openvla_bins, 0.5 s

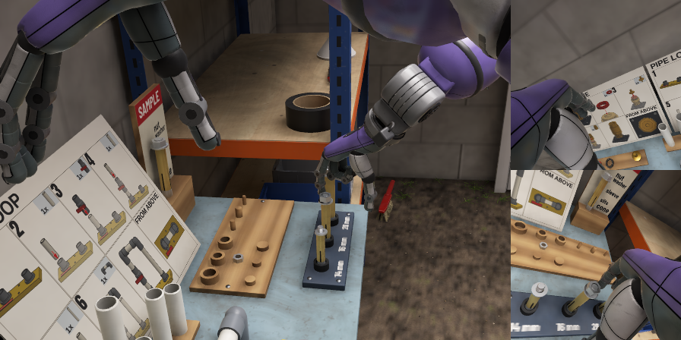R 153 45 968, 7 89 45, -77 -24 60, 52, tips 15 2 124, 15 95 125, 6 43 74, -10 40 66. L -92 -19 378, 7 89 45, 99 -10 3, 96, tips 15 12 123, 21 -106 124, 4 -106 125, -13 -107 122. Base. Camera 597, -7 -89 -45

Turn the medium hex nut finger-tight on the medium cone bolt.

137 135 113 128 128 128 133 128 128 128 127 127 128 128 128 128 128 128 128 128 128 128 128 128 128 255 128 128 128 128 128 128 128 128 128 128 128 128 128 128 128
